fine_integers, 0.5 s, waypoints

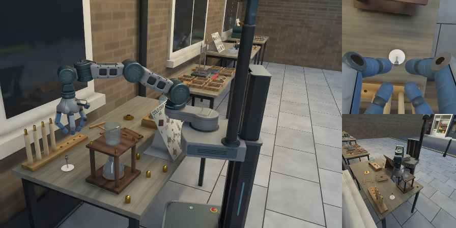R 682 211 239, -1 0 -100, 86 50 -1, 34, tips 0 -28 157, 26 0 157, 0 25 157, -26 0 157. Base. Camera 148 1345 835, 6 -92 -39, -99 -9 6
68206,21055,23874,-15609,-27165,108,3415,0,-2781,15711,2606,0,15666,0,2534,15682,-2606,0,15664,0,0,0

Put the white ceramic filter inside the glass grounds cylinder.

73198,18906,12240,-15681,-27227,-2,3610,0,-2744,15704,2780,0,15766,0,2698,15777,-2780,0,15765,-7,1,5
